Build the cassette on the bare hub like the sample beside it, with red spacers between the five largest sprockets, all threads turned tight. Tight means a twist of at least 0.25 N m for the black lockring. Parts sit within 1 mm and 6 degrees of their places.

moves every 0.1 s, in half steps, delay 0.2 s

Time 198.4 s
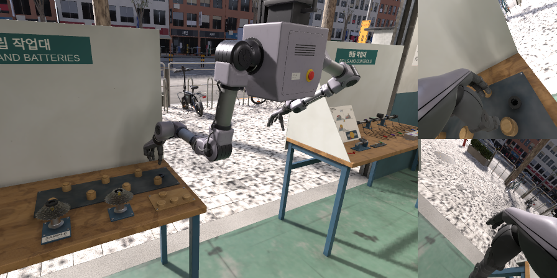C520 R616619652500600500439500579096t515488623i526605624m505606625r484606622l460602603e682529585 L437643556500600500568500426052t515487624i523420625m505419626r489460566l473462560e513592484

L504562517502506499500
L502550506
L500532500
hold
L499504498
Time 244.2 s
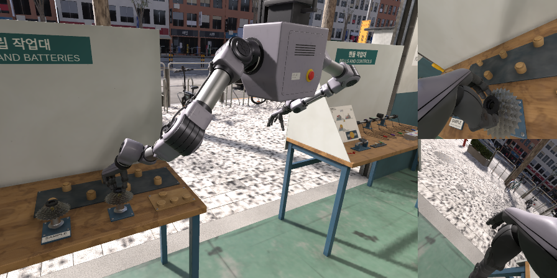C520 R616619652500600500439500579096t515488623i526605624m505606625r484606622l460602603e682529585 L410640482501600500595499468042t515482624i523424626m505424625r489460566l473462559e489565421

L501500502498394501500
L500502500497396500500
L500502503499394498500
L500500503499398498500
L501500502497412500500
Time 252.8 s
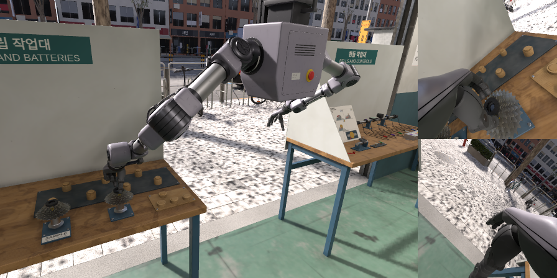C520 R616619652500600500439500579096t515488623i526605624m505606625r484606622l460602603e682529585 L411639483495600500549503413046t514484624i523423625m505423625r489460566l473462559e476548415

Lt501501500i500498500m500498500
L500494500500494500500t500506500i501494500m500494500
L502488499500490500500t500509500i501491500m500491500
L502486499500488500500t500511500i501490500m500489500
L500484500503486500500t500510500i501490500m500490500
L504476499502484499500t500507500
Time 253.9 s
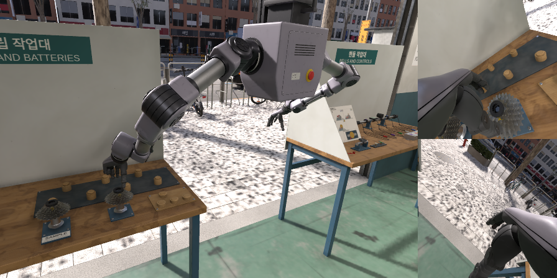C520 R616619652500600500439500579096t515488623i526605624m505606625r484606622l460602603e682529585 L413630482494600501566505425074t515498624i525408625m505408625r489460566l473462559e473537410

L523488494504480509500
L524488496506478508500
L524484496506478513500
L527482493508474514500
L531478493507468517500
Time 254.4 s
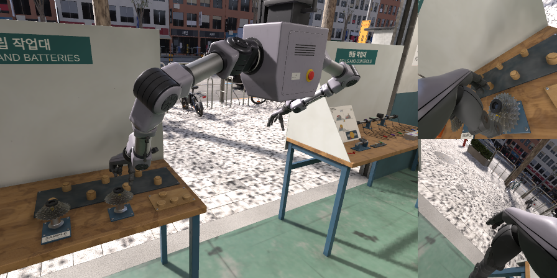C520 R616619652500600500439500579096t515488623i526605624m505606625r484606622l460602603e682529585 L419627480483599502578515439074t515498624i525408625m505408625r489460566l473462559e468526410

L533478491507466517500
L535478490508468519500
L533476491509470520500
L531474493512472521500
L531474493512472521500
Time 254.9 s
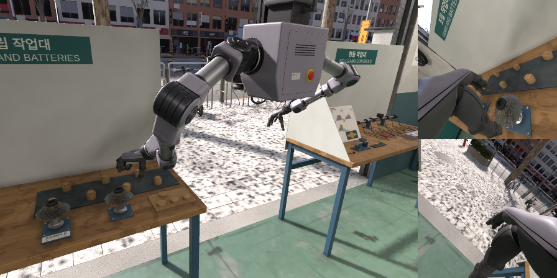C520 R616619652500600500439500579096t515488623i526605624m505606625r484606622l460602603e682529585 L427620478466594502588532464074t515498624i525408625m505408625r489460566l473462559e487539403

L530476491513472522500
L530476491513472522500
L531474493513472522500
L530476494515474521500
L529476492515474521500
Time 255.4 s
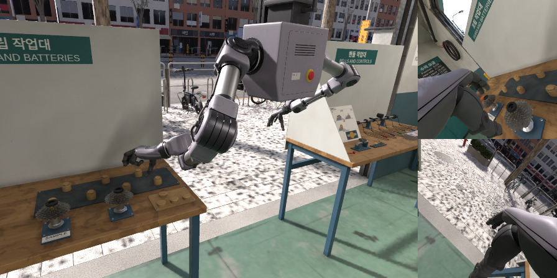C520 R616619652500600500439500579096t515488623i526605624m505606625r484606622l460602603e682529585 L434613475448585502585552492074t515498624i525408625m505408625r489460566l473462559e511554403

L527478493511476519500
L519482496509482516500
L509492499506490508500
hold
hold
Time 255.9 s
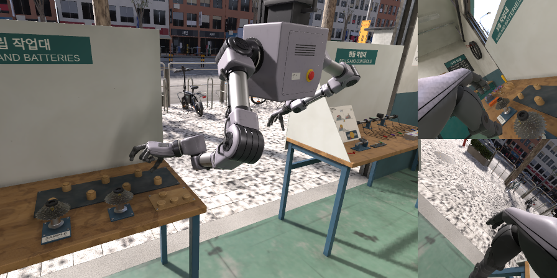C520 R616619652500600500439500579096t515488623i526605624m505606625r484606622l460602603e682529585 L440608474435576499576564513074t515498624i525408625m505408625r489460566l473462559e526563409

hold
hold
hold
hold
hold
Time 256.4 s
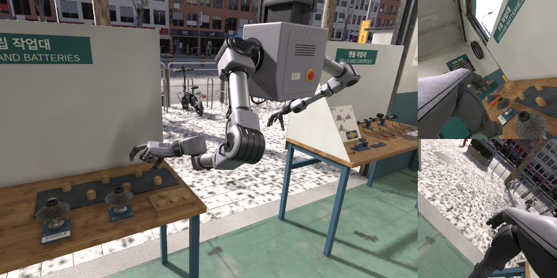C520 R616619652500600500439500579096t515488623i526605624m505606625r484606622l460602603e682529585 L440608474435576499576564513074t515498624i525408625m505408625r489460566l473462559e526563409

hold
hold
hold
hold
hold
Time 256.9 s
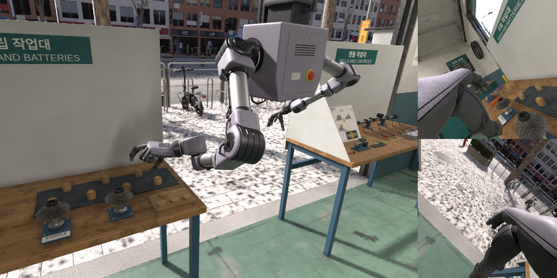C520 R616619652500600500439500579096t515488623i526605624m505606625r484606622l460602603e682529585 L440608474435576499576564513074t515498624i525408625m505408625r489460566l473462559e526563409

done
